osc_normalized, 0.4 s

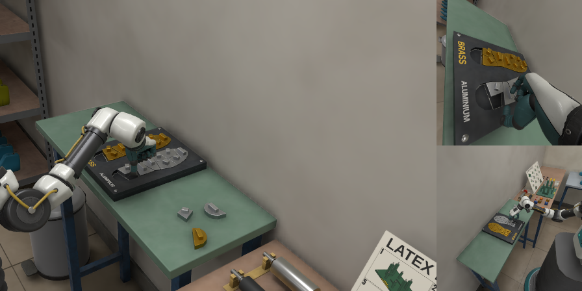R 493 -327 54, 7 -2 -100, 83 55 5, 18, tips 17 23 106, 17 70 108, 7 43 74, -10 40 63, -21 39 58. Base. Camera -339 -1183 829, 71 49 -50, 60 -80 7

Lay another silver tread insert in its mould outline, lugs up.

[-0.058, -0.402, 0.008, -0.128, -0.048, -0.756, 0.62, 0.000, 0.000, 0.000, 0.000, 0.000, 0.000, 0.000, 0.000, 0.000, 0.000, -0.002, 0.017, 0.000, 0.000, 0.000, 0.000, 0.000, 0.000]
